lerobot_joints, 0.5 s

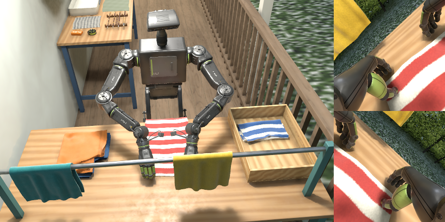R joints 72 26 -89 73 40 -46 56, 658 -101 822, 15 5 -99, 97 17 15, 46, tips 15 16 124, 21 77 125, 4 77 125, -13 78 122, -27 80 110. L joints 73 25 -89 72 41 -46 57, 656 87 822, 14 -5 -99, -97 18 -14, 45, tips 15 -17 124, 21 -77 125, 4 -77 125, -12 -78 122, -27 -80 109. Torso joints 390. Base. Camera 1643 -37 2119, -75 2 -66, 6 100 -3
{"right_j1.pos": 72.2, "right_j2.pos": 26.1, "right_j3.pos": -88.6, "right_j4.pos": 72.6, "right_j5.pos": 39.9, "right_j6.pos": -45.6, "right_j7.pos": 56.1, "right_grip.pos": 48, "right_thumb_x.pos": 15.3, "right_thumb_y.pos": 16.4, "right_thumb_z.pos": 124.4, "right_index_x.pos": 20.8, "right_index_y.pos": 77.5, "right_index_z.pos": 125.4, "right_middle_x.pos": 3.8, "right_middle_y.pos": 77.1, "right_middle_z.pos": 125.3, "right_ring_x.pos": -12.7, "right_ring_y.pos": 77.8, "right_ring_z.pos": 121.6, "right_little_x.pos": -27.4, "right_little_y.pos": 79.8, "right_little_z.pos": 109.7, "left_j1.pos": 72.5, "left_j2.pos": 24.6, "left_j3.pos": -89.0, "left_j4.pos": 72.1, "left_j5.pos": 40.5, "left_j6.pos": -46.1, "left_j7.pos": 56.5, "left_grip.pos": 47, "left_thumb_x.pos": 15.2, "left_thumb_y.pos": -17.2, "left_thumb_z.pos": 124.1, "left_index_x.pos": 21.3, "left_index_y.pos": -77.2, "left_index_z.pos": 125.2, "left_middle_x.pos": 3.8, "left_middle_y.pos": -77.4, "left_middle_z.pos": 125.3, "left_ring_x.pos": -12.5, "left_ring_y.pos": -78.1, "left_ring_z.pos": 121.7, "left_little_x.pos": -27.4, "left_little_y.pos": -79.9, "left_little_z.pos": 109.4, "t1.pos": 390.2, "forward.pos": 0.0, "left.pos": 0.0, "turn_left.pos": 0.0}

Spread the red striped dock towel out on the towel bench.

{"right_j1.pos": 74.0, "right_j2.pos": 24.8, "right_j3.pos": -88.5, "right_j4.pos": 69.2, "right_j5.pos": 48.7, "right_j6.pos": -47.1, "right_j7.pos": 49.9, "right_grip.pos": 47, "right_thumb_x.pos": 15.1, "right_thumb_y.pos": 17.3, "right_thumb_z.pos": 124.4, "right_index_x.pos": 20.8, "right_index_y.pos": 77.6, "right_index_z.pos": 125.4, "right_middle_x.pos": 3.8, "right_middle_y.pos": 77.2, "right_middle_z.pos": 125.2, "right_ring_x.pos": -12.7, "right_ring_y.pos": 77.9, "right_ring_z.pos": 121.5, "right_little_x.pos": -27.4, "right_little_y.pos": 79.9, "right_little_z.pos": 109.6, "left_j1.pos": 74.1, "left_j2.pos": 23.5, "left_j3.pos": -88.6, "left_j4.pos": 69.4, "left_j5.pos": 48.5, "left_j6.pos": -48.1, "left_j7.pos": 51.2, "left_grip.pos": 47, "left_thumb_x.pos": 14.3, "left_thumb_y.pos": -16.8, "left_thumb_z.pos": 123.9, "left_index_x.pos": 21.3, "left_index_y.pos": -77.3, "left_index_z.pos": 125.1, "left_middle_x.pos": 3.8, "left_middle_y.pos": -77.4, "left_middle_z.pos": 124.6, "left_ring_x.pos": -12.4, "left_ring_y.pos": -78.1, "left_ring_z.pos": 121.7, "left_little_x.pos": -27.4, "left_little_y.pos": -80.1, "left_little_z.pos": 109.4, "t1.pos": 390.2, "forward.pos": 0.0, "left.pos": 0.0, "turn_left.pos": 0.0}
